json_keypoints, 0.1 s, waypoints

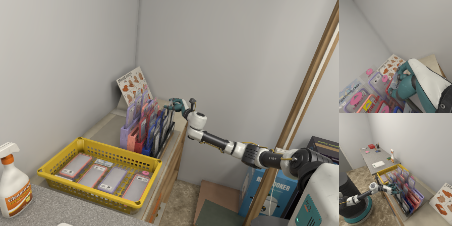R 563 -678 1126, 97 -17 -19, -13 -97 21, 40, tips 14 19 124, 21 42 63, 3 106 125, -10 38 59, -21 38 54. Base. Camera 433 460 1650, 9 -89 -45, -98 -16 13
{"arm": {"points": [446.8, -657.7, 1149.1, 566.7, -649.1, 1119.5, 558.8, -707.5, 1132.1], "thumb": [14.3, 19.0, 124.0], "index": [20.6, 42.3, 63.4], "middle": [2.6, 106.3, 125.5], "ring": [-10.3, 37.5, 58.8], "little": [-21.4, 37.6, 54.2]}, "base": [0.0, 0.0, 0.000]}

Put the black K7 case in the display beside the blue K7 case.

{"arm": {"points": [446.7, -657.2, 1142.7, 565.7, -655.6, 1114.8, 559.7, -700.6, 1125.1], "thumb": [13.4, 24.9, 124.1], "index": [20.4, 41.0, 64.6], "middle": [3.1, 99.2, 126.8], "ring": [-10.2, 37.8, 59.1], "little": [-20.6, 37.4, 54.4]}}
